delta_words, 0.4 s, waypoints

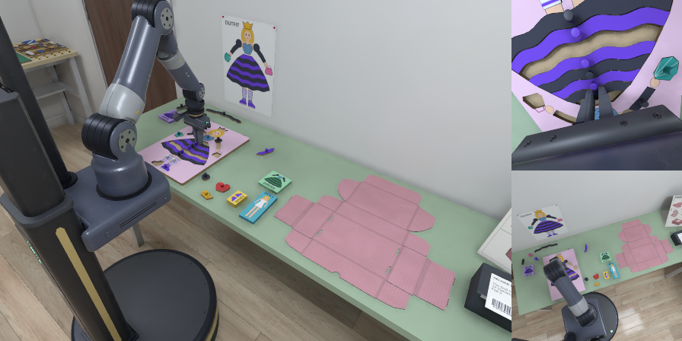R -227 736 1146, 0 100 0, -80 0 61, 10. Base. Camera 763, 1 61 79, 100 -2 0

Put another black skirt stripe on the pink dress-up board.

R down 1 close 10 B500500500
